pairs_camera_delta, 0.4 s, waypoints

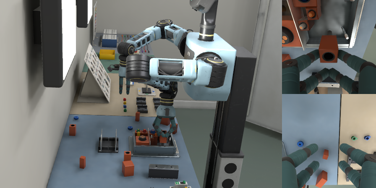R -89 -22 1907, -6 93 36, -5 -36 93, 37, tips 19 -27 131, 19 27 131, -19 27 131, -19 -27 131. L 104 180 1609, -6 99 10, 100 6 6, 23, tips 19 19 130, 19 -20 131, -19 -6 126, -19 6 126. Base. Camera 1722, 6 -93 -36

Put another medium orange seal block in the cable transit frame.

R: position x=+0 y=+0 z=+0 grip=-1 thumb thumb_x=+0 thumb_y=+0 thumb_z=+0 index index_x=+0 index_y=+0 index_z=+0 middle middle_x=+0 middle_y=-1 middle_z=-1 ring ring_x=+0 ring_y=+0 ring_z=-1 | L: position x=-1 y=+11 z=+4 rotation rx=+0.1 ry=+0.0 rz=+0.0 grip=-14 thumb thumb_x=+0 thumb_y=-16 thumb_z=-6 index index_x=+0 index_y=+27 index_z=-12 middle middle_x=+0 middle_y=+9 middle_z=-5 ring ring_x=+0 ring_y=-10 ring_z=-5 | base forward=+0 left=+0 turn_left=+0.0
